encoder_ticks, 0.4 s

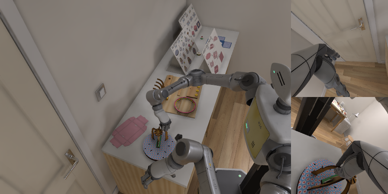R joints 45 47 -38 103 104 -88 -79, 559 -166 168, 9 16 -98, -65 76 6, 0, tips 17 41 134, 18 60 135, 7 49 67, -11 47 60. L joints 70 72 -50 137 65 -100 92, 569 249 414, 0 0 -100, -96 -29 0, 104, tips 9 10 133, 25 -112 135, 6 -113 135, -11 -113 131. Torso joints 804. Base. Camera 531 625 1310, 11 -68 -73, -99 -8 -7
2556,2588,1615,3218,3234,1052,1144,0,17,41,134,18,60,135,7,49,67,-11,47,60,2846,2866,1476,3606,2786,905,3098,104,9,10,133,25,-112,135,6,-113,135,-11,-113,131,804,0,0,2048

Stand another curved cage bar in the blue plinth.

2556,2588,1615,3218,3234,1052,1145,6,16,34,134,17,67,135,7,48,76,-11,44,69,2846,2866,1476,3606,2786,905,3098,104,9,10,133,25,-112,135,6,-113,135,-11,-113,131,804,0,0,2048
